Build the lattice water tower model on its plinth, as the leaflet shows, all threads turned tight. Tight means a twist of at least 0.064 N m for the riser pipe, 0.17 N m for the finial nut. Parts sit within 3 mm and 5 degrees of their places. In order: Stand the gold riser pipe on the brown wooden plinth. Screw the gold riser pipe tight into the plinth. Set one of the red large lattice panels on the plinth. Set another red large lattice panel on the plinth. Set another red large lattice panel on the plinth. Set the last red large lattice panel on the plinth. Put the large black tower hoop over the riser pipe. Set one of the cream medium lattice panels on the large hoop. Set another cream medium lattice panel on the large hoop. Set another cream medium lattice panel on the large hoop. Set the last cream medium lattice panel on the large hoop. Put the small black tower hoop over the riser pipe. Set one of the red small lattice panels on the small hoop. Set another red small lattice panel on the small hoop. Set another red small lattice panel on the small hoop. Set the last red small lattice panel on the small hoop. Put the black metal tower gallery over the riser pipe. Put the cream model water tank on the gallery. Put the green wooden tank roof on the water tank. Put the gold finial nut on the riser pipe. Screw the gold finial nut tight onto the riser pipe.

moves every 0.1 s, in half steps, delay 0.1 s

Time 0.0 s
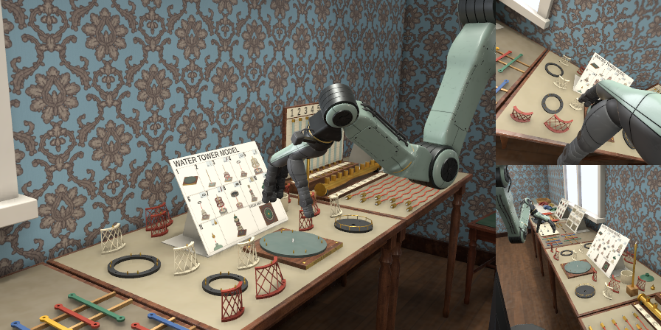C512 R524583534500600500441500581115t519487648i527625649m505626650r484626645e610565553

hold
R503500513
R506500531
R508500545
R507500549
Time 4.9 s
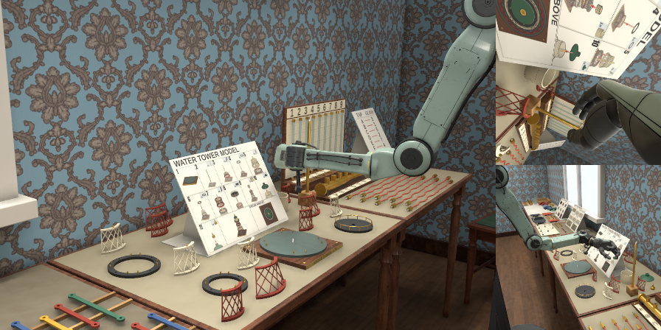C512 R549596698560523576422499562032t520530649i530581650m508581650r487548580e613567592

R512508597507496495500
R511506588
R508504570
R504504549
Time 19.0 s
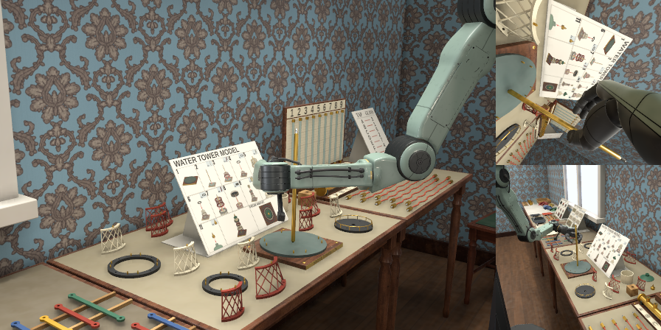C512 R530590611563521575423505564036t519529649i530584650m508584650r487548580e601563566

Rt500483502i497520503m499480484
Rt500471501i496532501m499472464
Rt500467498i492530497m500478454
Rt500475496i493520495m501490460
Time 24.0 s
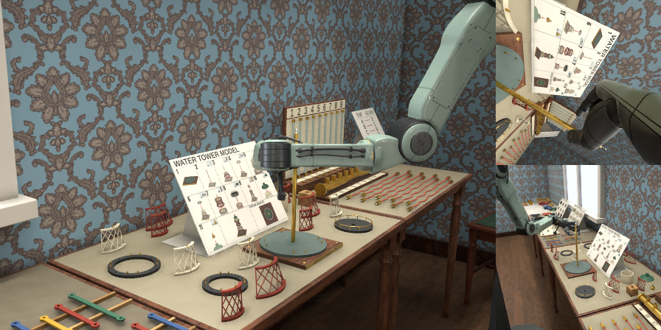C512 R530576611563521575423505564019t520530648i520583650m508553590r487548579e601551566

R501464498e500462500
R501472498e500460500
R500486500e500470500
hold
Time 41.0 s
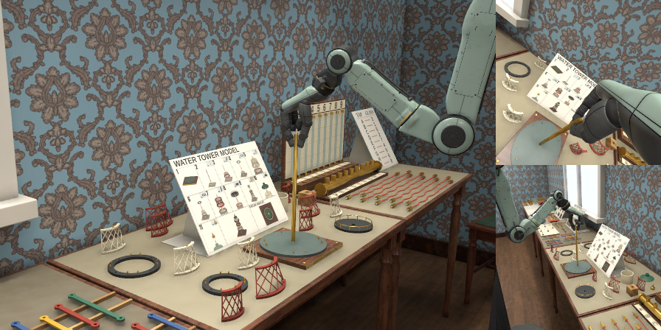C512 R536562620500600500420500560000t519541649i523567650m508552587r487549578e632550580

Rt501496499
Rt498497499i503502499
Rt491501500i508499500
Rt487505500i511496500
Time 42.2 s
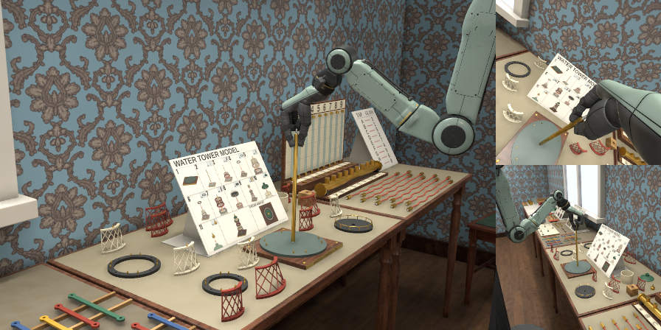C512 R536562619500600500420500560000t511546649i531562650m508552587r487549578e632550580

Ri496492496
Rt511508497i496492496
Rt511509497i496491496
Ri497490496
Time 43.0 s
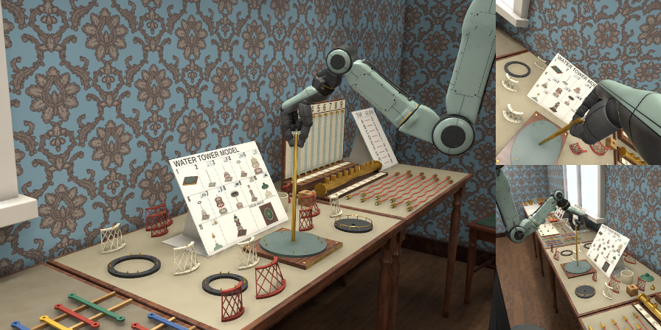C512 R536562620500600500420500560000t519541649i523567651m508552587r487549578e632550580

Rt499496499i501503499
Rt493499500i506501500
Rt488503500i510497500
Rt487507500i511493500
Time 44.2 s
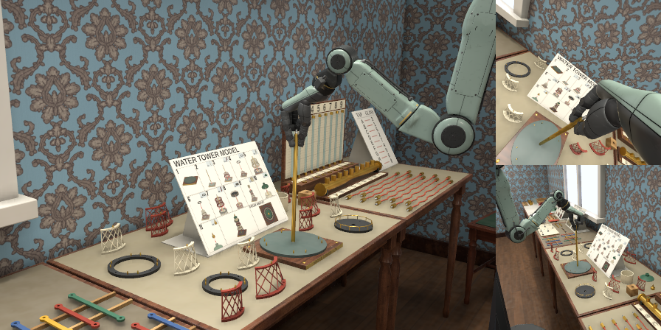C512 R536562619500600500420500560000t510546649i531561650m508552587r487549578e632550580

Rt511507497i495493496
Rt511508497i495492496
Rt511510497
Ri498490496
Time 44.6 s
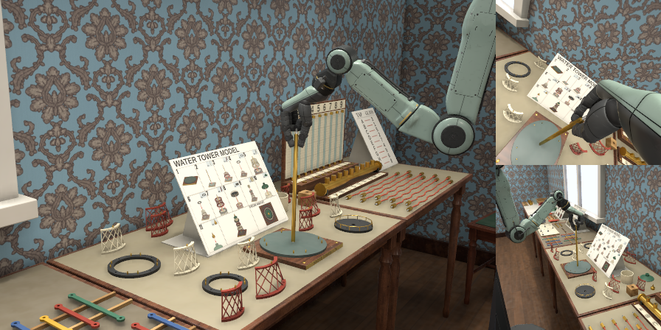C512 R536562620500600500420500560000t515542649i526566650m508552587r487549578e632550580

Rt508512496
Rt503499499i499501499
Rt502496499i499504499
Rt501495500
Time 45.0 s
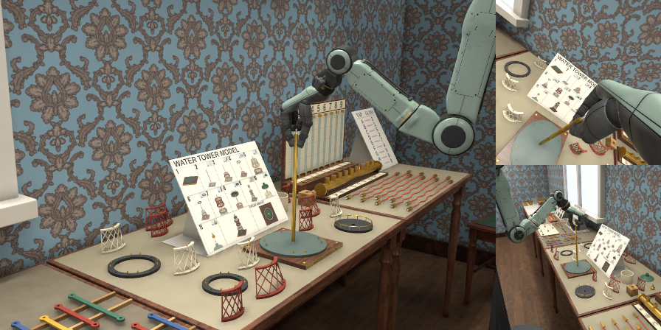C512 R536563620500600500420500560000t520541649i522568650m508552587r487549578e632550580

R500500500t496497500i504502500
Rt490501500i509499500
Rt487506500i512495501
Rt489508500i510493500
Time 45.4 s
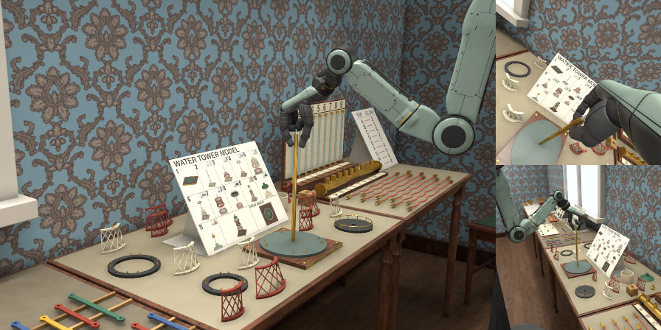C512 R536563620500600500420500560005t517537649i526571650m508552587r487549578e632550580

Rt497509500i503492500
Rt505509499i497490498
Rt509510499i493489497
Rt510505500i495493498
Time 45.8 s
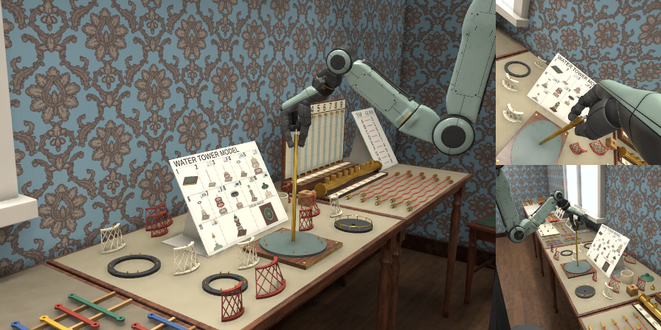C512 R536563620500600500420500560000t509547649i534561650m508552587r487549578e632550580

hold
Rt510505499i497494497
Rt510506498i496493496
Rt511507497i495493496
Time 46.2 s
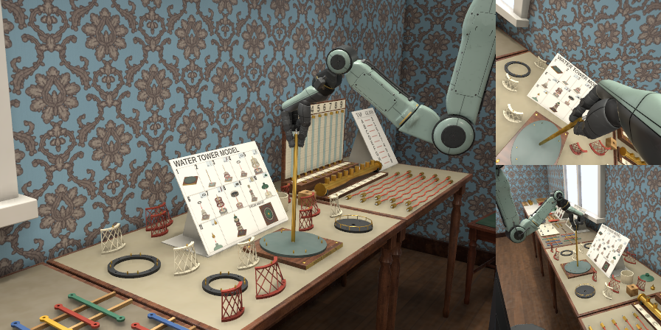C512 R536562620500600500420500560000t511546649i531562651m508552587r487549578e632550580

Rt510507497
Rt510508497i496491496
Rt509510497
Rt509511496
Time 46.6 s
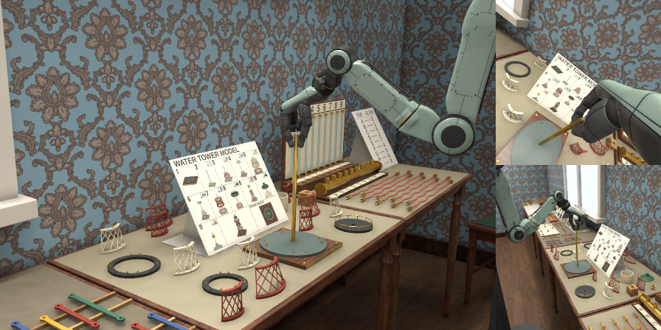C512 R536563620500600500420500560000t515543649i526565651m508552587r487549578e632550580

Rt503499500i499500500
Rt502497500i499503500
Rt501496499i499504499
Rt498497499i501503499
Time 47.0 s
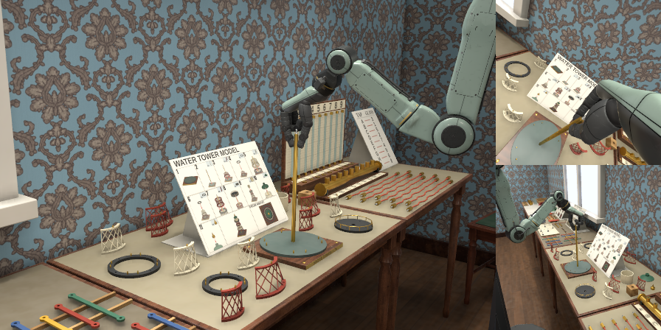C512 R536563620500600500420500560002t521540649i522568651m508552587r487549578e632550580

Rt492500500i507500500
Rt487504500i511496500
Rt488508500i511493500
Rt494508500i506493500
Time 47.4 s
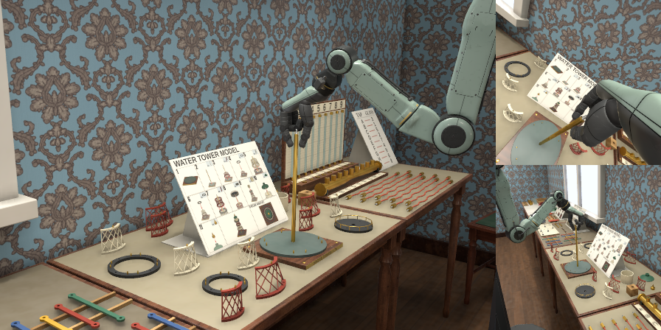C512 R536563620500600500420500560003t513538649i529569650m508552587r487549578e632550580

Rt502509500i499492499
Rt508509499i494490497
Rt510509498i494489496
Rt510504500i496494498
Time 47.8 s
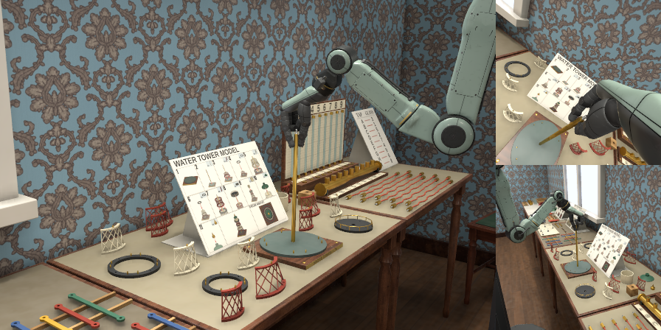C512 R536563620500600500420500560000t509547649i532561650m508552587r487549578e632550580

Rt510504499
Rt510505499i496494497
Rt511506498
Rt511507497i496492496
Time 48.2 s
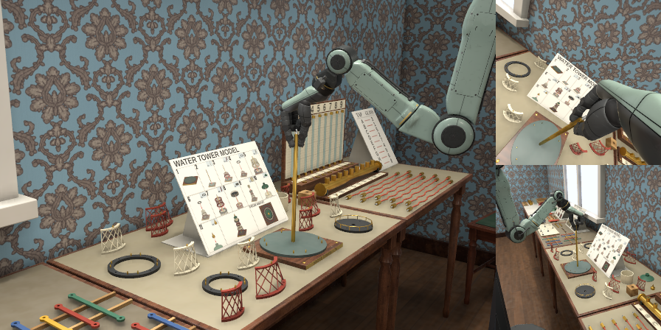C512 R536563620500600500420500560000t511545649i530563651m508552587r487549578e632550580

Rt511509497i496491496
Rt510510497i496490496
Rt510511497
Rt508512496i500489496
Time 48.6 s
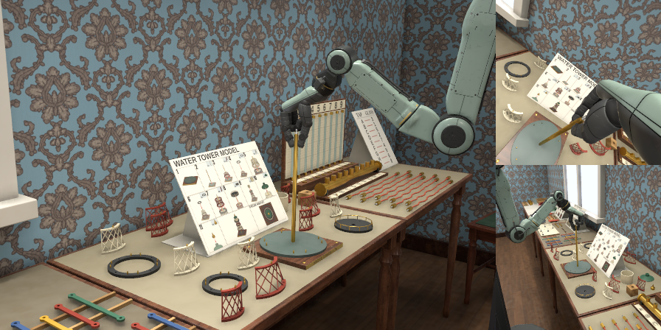C512 R536563620500600500420500560000t517542649i523566651m508552587r487549578e632550580

Rt503498499i500502499
Rt502495499i500505499
Rt500496500
Rt495498500i505502500
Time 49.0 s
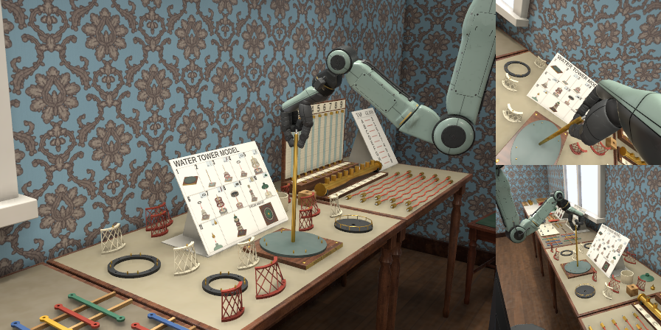C512 R536563620500600500420500560002t521539648i522569650m508552587r487549578e632550580

Rt489503500i510497500
Rt487507500i512493500
Rt491508500i508492500
Rt498508500i501492500
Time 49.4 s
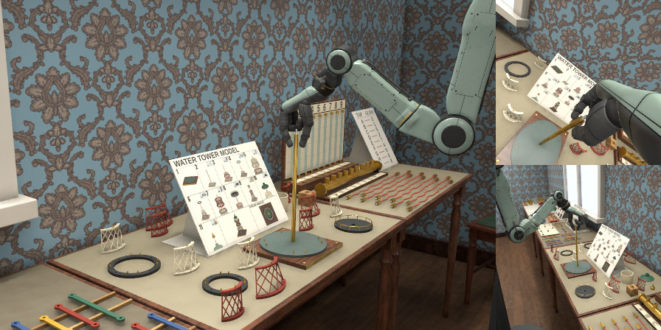C512 R536563620500600500420500560003t513539648i530569650m508552587r487549578e632550580

Rt506509499i495491498
Rt510510499i494489497
Rt510505500i495494498
hold
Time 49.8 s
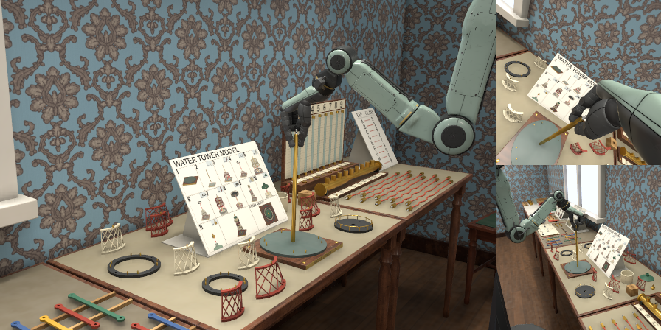C512 R536563620500600500420500560000t509547648i532561650m508552587r487549578e632550580

Rt510505499i496494497
Rt509505498
Rt510506497i497493496
Ri496492496
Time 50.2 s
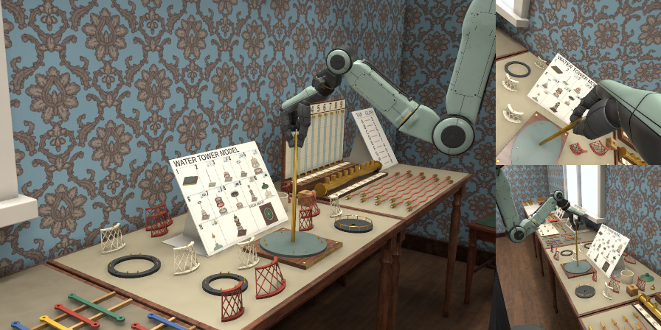C512 R536563619500600500420500560000t513546649i529563651m508552587r487549578e632550580

Rt510508497i496491496
Ri497490496
hold
Rt503499500i499501500
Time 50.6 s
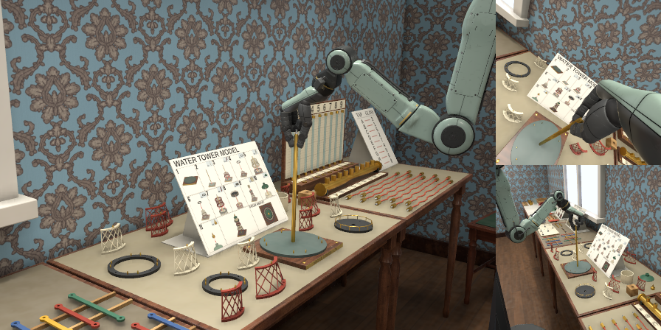C512 R536563620500600500420500560000t519542649i523566651m508552587r487549578e632550580

Rt501496500i499504500
Rt501495499i500504499
Rt497497499i503502499
Rt491501500i508500500
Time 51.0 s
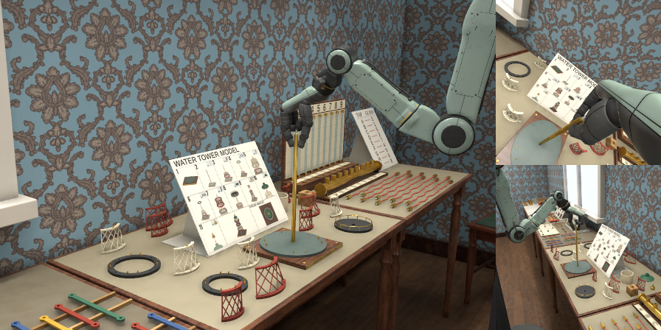C512 R536563620500600500420500560003t521539649i521569651m508552587r487549578e632550580

Rt487505500i511496500
Rt488508500i510493500
Rt495508500i504492500
Rt504509499i498491498
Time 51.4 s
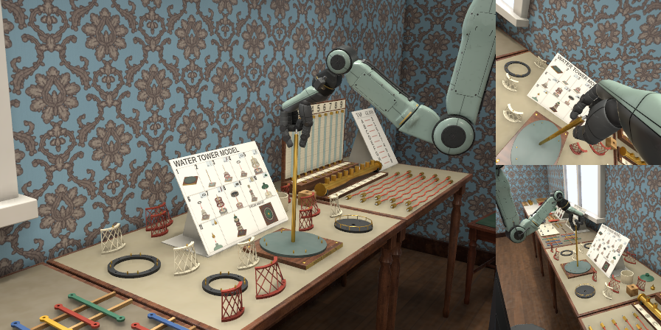C512 R536563620500600500420500560000t508541649i533567650m508552587r487549578e632550580

Rt509510499i494489497
Rt511506500i495493498
hold
Rt510505499i497494497
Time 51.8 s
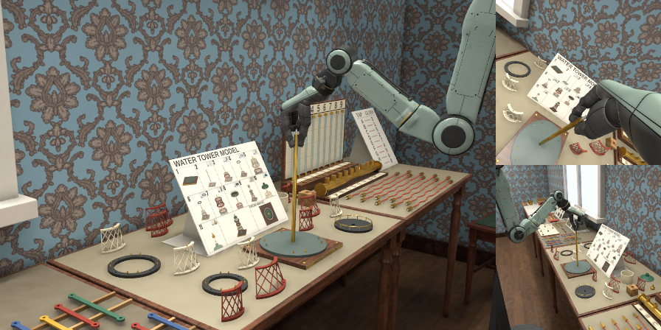C512 R536563620500600500420500560000t510547649i531561650m508552587r487549578e632550580

Rt510506498i496493497
Rt511506497i496493496
Rt511507497i496492496
Rt511509497i497491496
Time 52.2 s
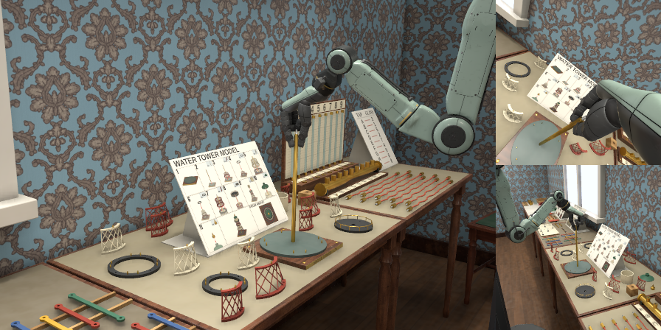C512 R536563620500600500420500560000t512544649i529564651m508552587r487549578e632550580

Rt510510497i497490496
Rt509511496
R501500498t504500500i497501500
Rt503498500i499503500
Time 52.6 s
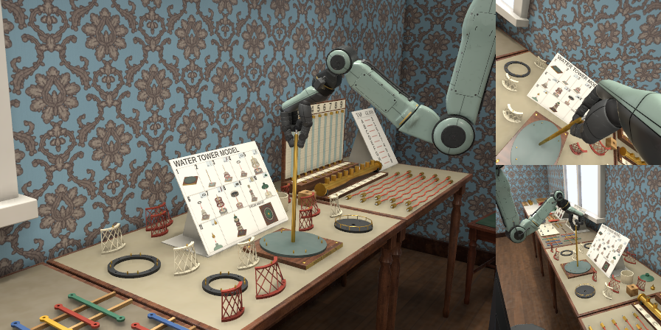C512 R536563620500600500420500560000t518541649i523566650m508552587r487549578e632550580

Rt502496500i499504500
Rt500497499i501503499
Rt494499500i506501500
Rt489503500i511497500
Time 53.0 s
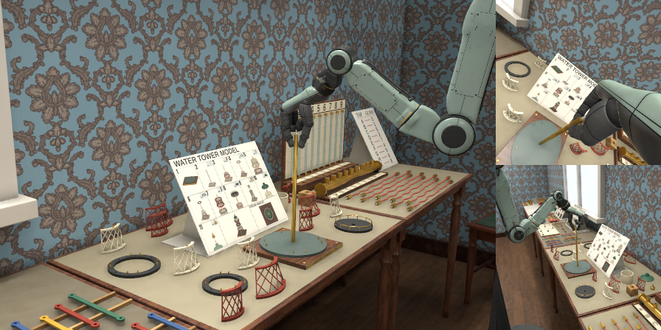C512 R536563620500600500420500560004t521538649i522570650m508552587r487549578e632550580

Rt487507500i511493500
Rt492508499i507492499
Rt500508500i500492499
Rt507509499i495490497
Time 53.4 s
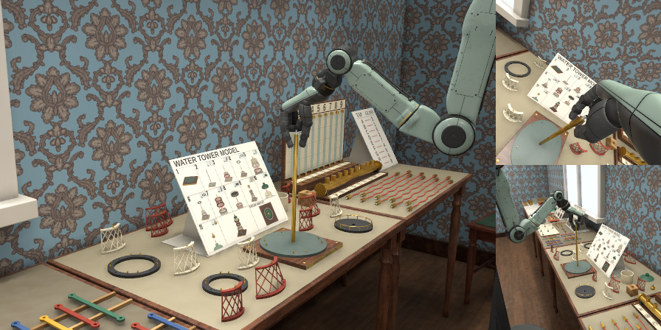C512 R536563620500600500420500560000t507543648i534565650m508552587r487549578e632550579

Rt510509499i494489497
Rt510505500i496494498
Rt510505499
Ri496494497
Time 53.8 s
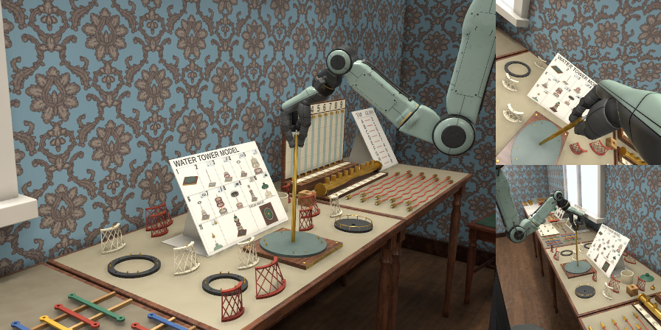C512 R536563619500600500420500560000t510547649i531561650m508552587r487549578e632550580

Rt511506498
Rt511507497i496492496
Rt511508497i496491496
Rt510510497i496491496
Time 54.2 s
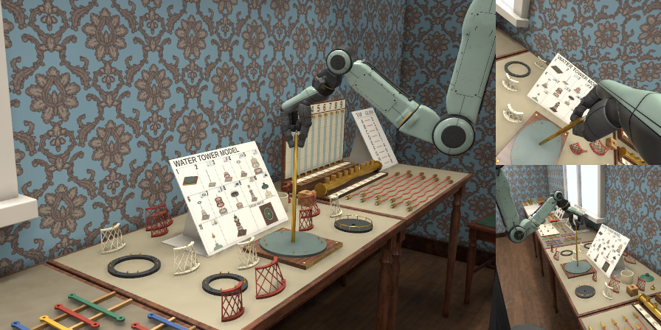C512 R536563620500600500420500560000t513543649i528564651m508552587r487549578e632550580

Rt510511497
Rt508512496
Rt504499499i499501499
Rt502496499i499504499
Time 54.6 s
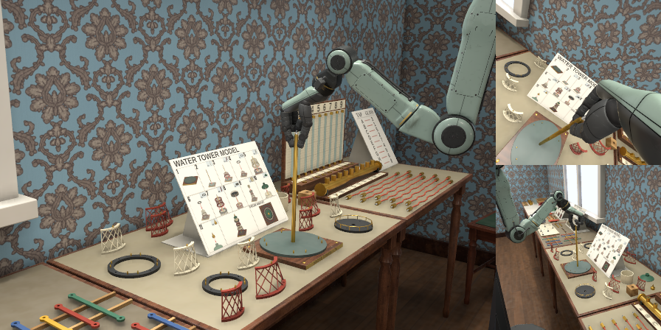C512 R536563620500600500420500560000t519542649i523567651m508552587r487549578e632550580

Rt501495500
Rt496497500i504502500
Rt490501500i509498500
Rt487506500i512494500
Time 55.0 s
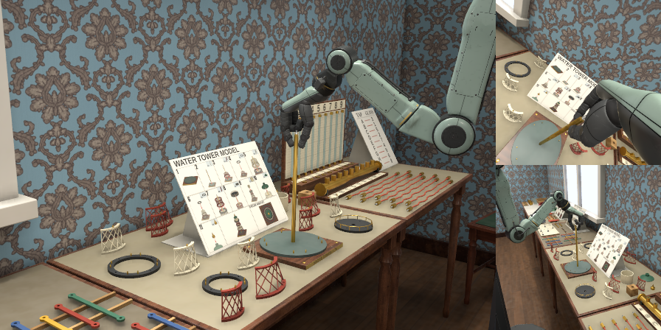C512 R536563620500600500420500560005t520537648i523571650m508552587r487549578e632550580

Rt489508500i509493500
Rt497508500i503493500
Rt505509499i496491498
Rt510510499i494489497
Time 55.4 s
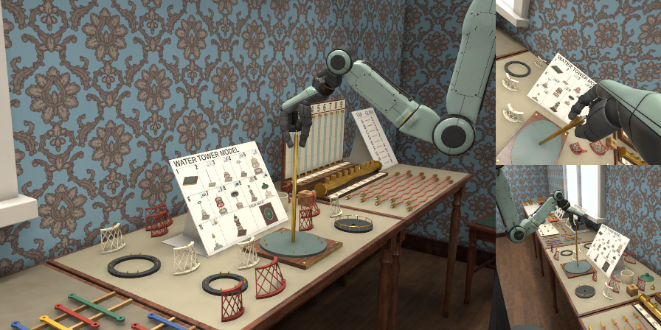C512 R536563620500600500420500560000t507543649i535565650m508552587r487549578e632550579

Rt510505500i495493498
hold
Rt510505499i496494497
Rt510506498
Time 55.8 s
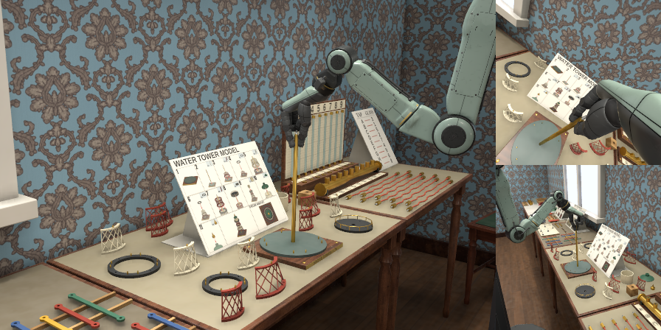C512 R536563620500600500420500560000t511546649i531562651m508552587r487549578e632550580

Rt511507497i496493496
Rt511508497i496492496
Rt511509497i496491496
Rt510510497i496490496
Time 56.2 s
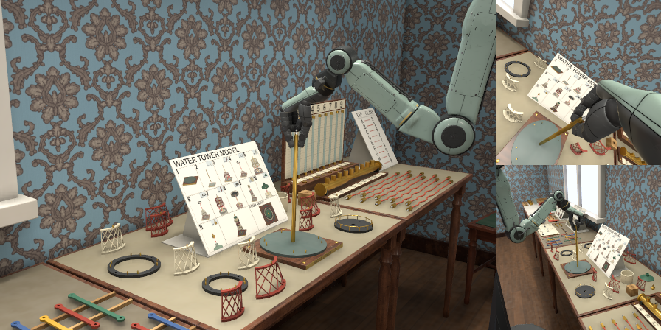C512 R536563620500600500420500560000t514543649i527565650m508552587r487549578e632550580

Rt509511496i498489496
Rt504499500i498500500
Rt502497500i500503500
Rt501496500i500504500
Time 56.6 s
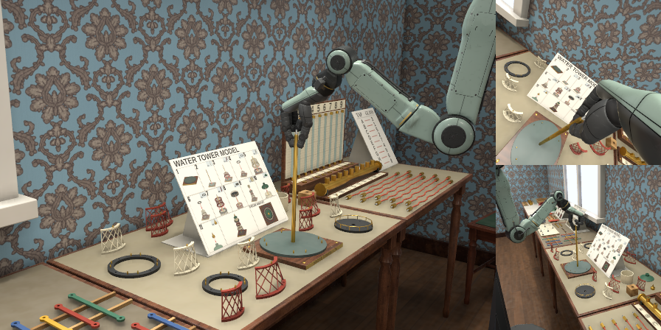C512 R536563620500600500420500560000t520541649i522567651m508552587r487549578e632550580

Rt498497499i502503499
Rt492500499i507500499
Rt488504500i511496500
Rt488507500i511493500
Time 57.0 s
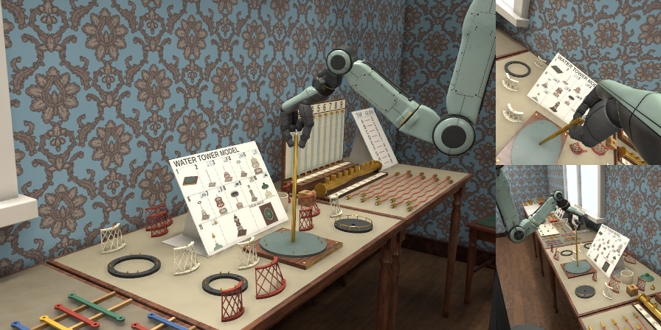C512 R536563620500600500420500560005t518537648i524571650m508552587r487549578e632550580

Rt494508500i506493500
Rt502509500i499492499
Rt508510499i494490497
Rt510509499i494489497
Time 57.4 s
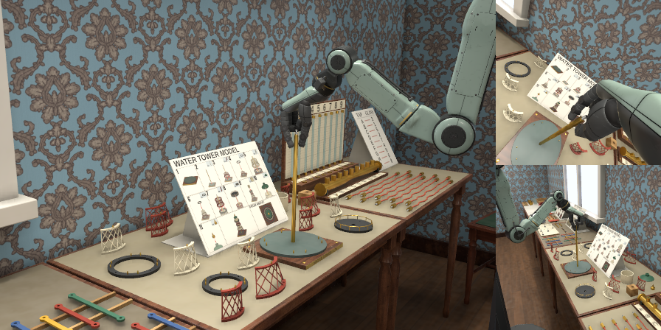C512 R536563620500600500420500560000t508546648i534563650m508552587r487549578e632550579

Rt510504500i496493498
Rt510504499i497494497
Ri496494496
Rt511506498i496493496
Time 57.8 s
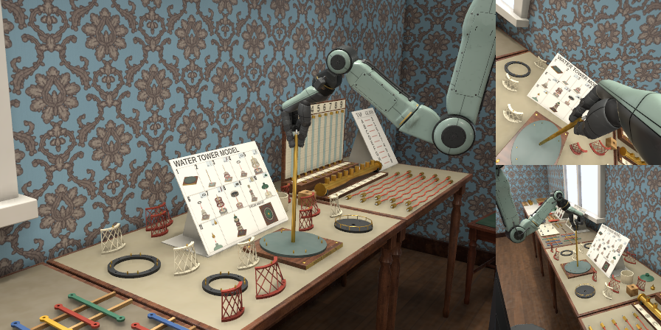C512 R536563620500600500420500560000t511546649i531562651m508552587r487549578e632550580

Rt511507497i496492496
Rt511509497i496491496
Ri496490496
Rt509511496
